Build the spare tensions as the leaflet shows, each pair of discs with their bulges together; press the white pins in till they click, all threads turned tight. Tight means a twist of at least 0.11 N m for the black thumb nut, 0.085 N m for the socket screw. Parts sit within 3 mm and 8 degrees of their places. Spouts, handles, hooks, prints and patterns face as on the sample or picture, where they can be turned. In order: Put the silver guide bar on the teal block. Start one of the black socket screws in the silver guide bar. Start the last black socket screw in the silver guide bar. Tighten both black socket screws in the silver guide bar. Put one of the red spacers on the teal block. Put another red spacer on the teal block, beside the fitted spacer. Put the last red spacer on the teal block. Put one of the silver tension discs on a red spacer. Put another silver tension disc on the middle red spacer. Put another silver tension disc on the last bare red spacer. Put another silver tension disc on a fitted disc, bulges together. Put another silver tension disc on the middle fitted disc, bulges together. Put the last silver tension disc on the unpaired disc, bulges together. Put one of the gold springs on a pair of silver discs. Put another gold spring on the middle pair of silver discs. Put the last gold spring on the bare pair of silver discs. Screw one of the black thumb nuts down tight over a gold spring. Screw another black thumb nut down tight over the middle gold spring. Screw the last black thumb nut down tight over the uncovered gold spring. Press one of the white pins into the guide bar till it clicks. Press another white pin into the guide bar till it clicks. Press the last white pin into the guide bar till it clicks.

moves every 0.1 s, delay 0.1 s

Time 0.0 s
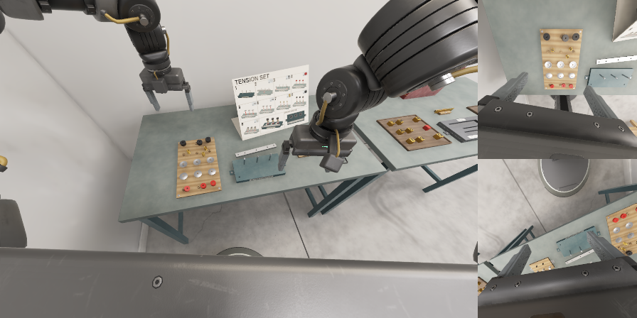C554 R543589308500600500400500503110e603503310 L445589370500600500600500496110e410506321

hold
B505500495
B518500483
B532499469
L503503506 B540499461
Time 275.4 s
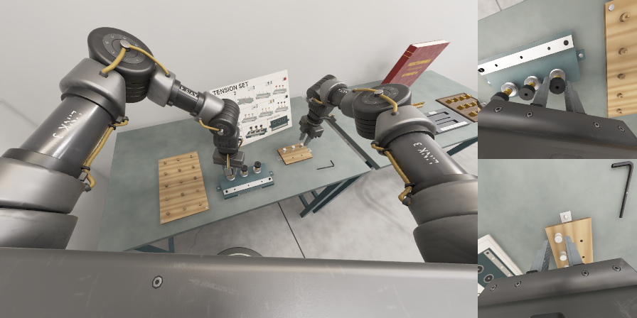C554 R583652388500600500530500405029e585561329 L492647340501600500405501532029e444539335

L501500501501556500500
L501500501501557500500e500501500
L501500500501557500500
L501500500501557500500e500501500
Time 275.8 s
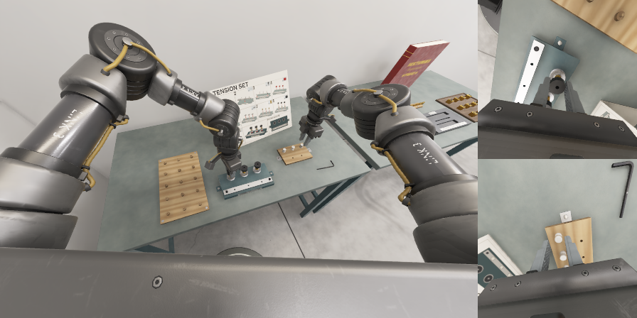C554 R583653388500600500530500405029e584561329 L492647340500600500459500591029e446537335

L501500500501558500500e501500500
L501500500500558500500e498504501
L501500500501558500500
L501500500501558500500e500500500
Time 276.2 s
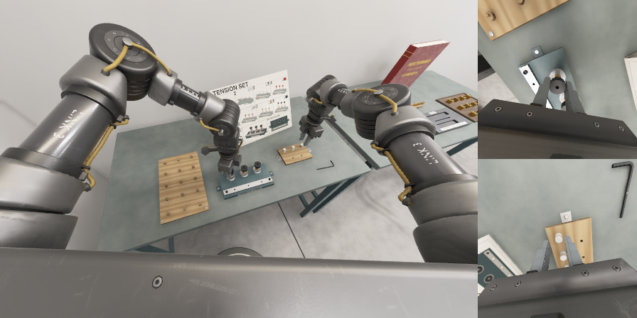C554 R583653388500600500530500405029e585561329 L492648340500600500540500592029e446537335

L501500500500557500500
L501500500500553500500
L501500499500534499500
L501500499500513500500
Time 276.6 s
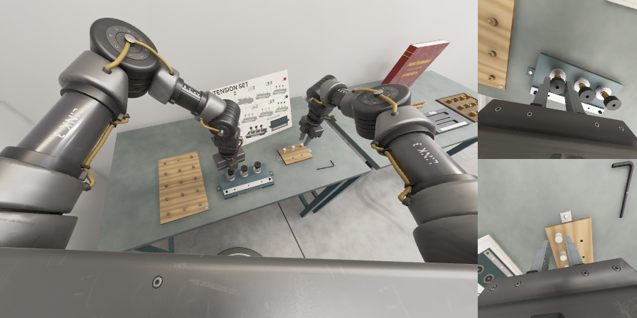C554 R583653388500600500530500405029e585561329 L492648340500600500593500537029e447535334

hold
hold
L501500499500499499510
L501500499500499500509
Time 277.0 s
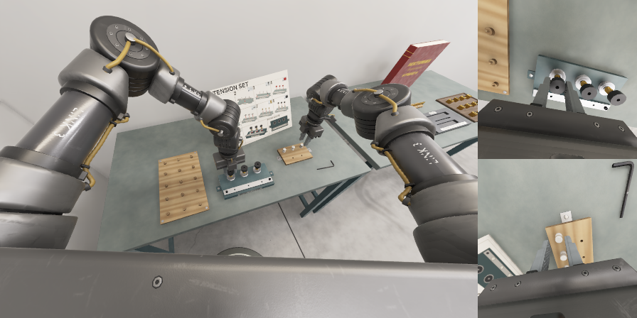C554 R583653388500600500530500405029e585561329 L492648340500600500595500532029e448535334

hold
L500500500
L499500500500496499500
L499500500500477499500
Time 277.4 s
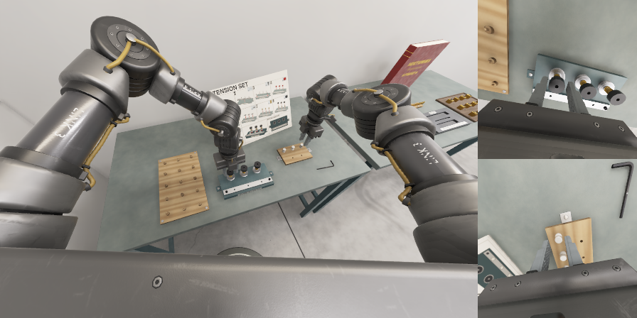C554 R583653388500600500530500405029e584561329 L492648340500600500594500533038e448535334

L500500500500455500500
L500500500500444500500
L500500500500442500500
L500500500500443500500
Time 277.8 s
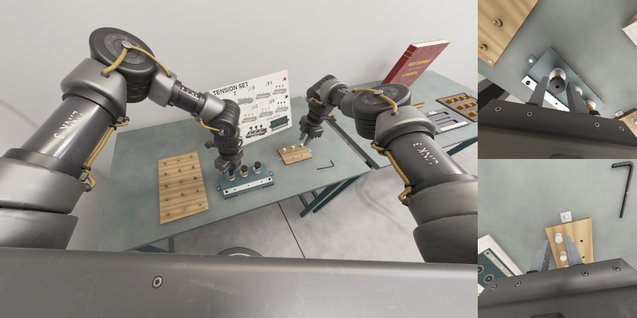C554 R583653388500600500530500405029e584561329 L492648340500600500556500583038e445539335

L500500500499442499500
L500500500500442499500
L500500500500442500500e495510501
L500500500500442500500
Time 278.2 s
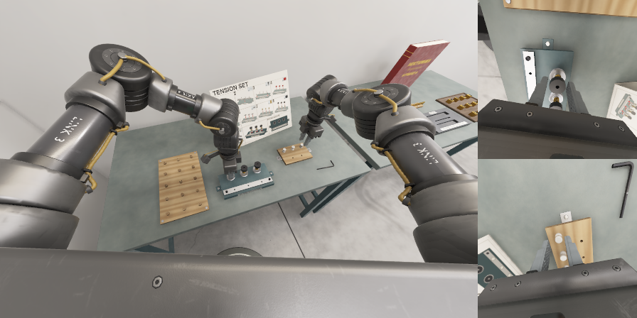C554 R583653388500600500530500405029e585561329 L492648340501600500476500597038e440545336

L501500500499442500500
L500500500499443500500
L499500500500443500500
L499500500500442500500
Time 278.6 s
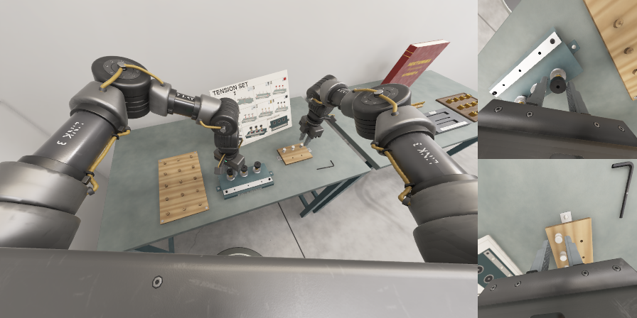C554 R583653388500600500530500405029e584561329 L492648340501600500412501547038e438550336

L500500499500442500500e498509500
L501500499500443500500e501502500
L501500500500442500500e502498500
L500500500499442500500e500500500
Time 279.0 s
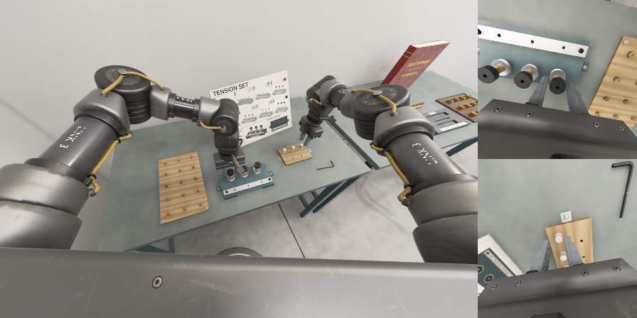C554 R583653388500600500530500405029e584562329 L492648340501600500406501465038e437554336

L500499500499443500500e500500500
L500500500500442500500
L500500500500442500500e501498500
L500500500500442500500e499497499
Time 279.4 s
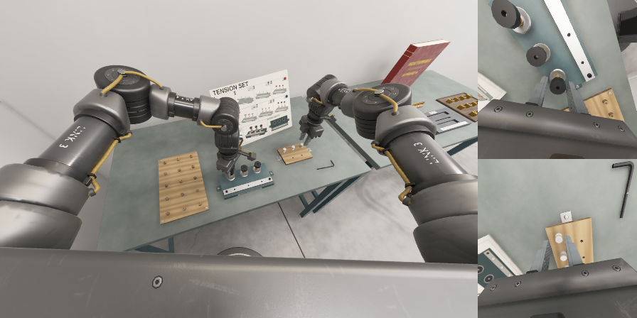C554 R583652388500600500530500405029e585561329 L493648340500600500463500407038e437554336

L500499500500442500500e501497500
L500500499499442499500e500500501
L500500500499446499500
L500500500500466500500
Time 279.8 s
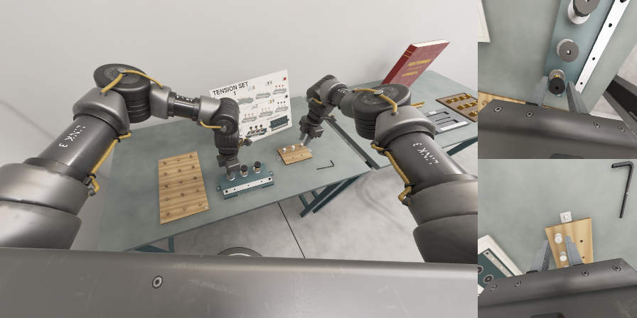C554 R583653388500600500530500405029e584561329 L492648340501600500544500410038e437554336

L500501500500487500500
L500500500500498500500
hold
L500499499500500500463
hold
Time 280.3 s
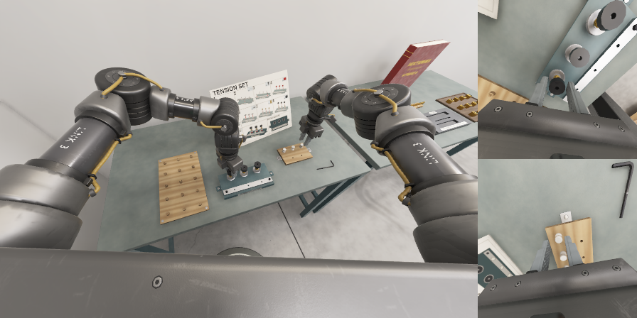C554 R583653388500600500530500405029e584561329 L492648340501600500562500422038e436555336

hold
hold
hold
hold
